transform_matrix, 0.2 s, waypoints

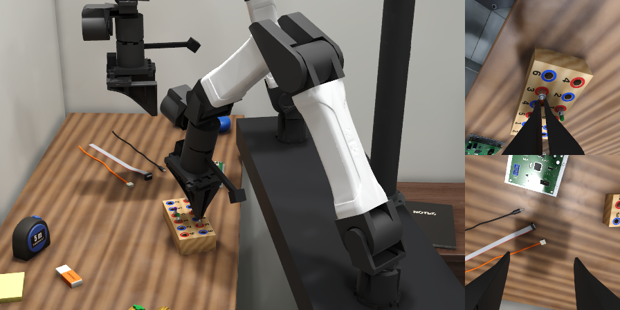R 359 -319 188, 1 1 -100, 1 100 1, 75. L 291 -57 62, 17 -28 -94, 86 51 0, 4. Camera 421 1232 784, -13 -90 -42, -99 15 0
right matrix: -1.000 0.013 0.015 0.359 0.013 1.000 0.008 -0.319 -0.015 0.009 -1.000 0.188; gripper: 0.075
left matrix: -0.486 0.858 0.167 0.291 0.809 0.514 -0.284 -0.057 -0.329 -0.003 -0.944 0.062; gripper: 0.004

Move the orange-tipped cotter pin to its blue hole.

left matrix: -0.493 0.853 0.169 0.291 0.803 0.522 -0.287 -0.057 -0.333 -0.006 -0.943 0.078; gripper: 0.000
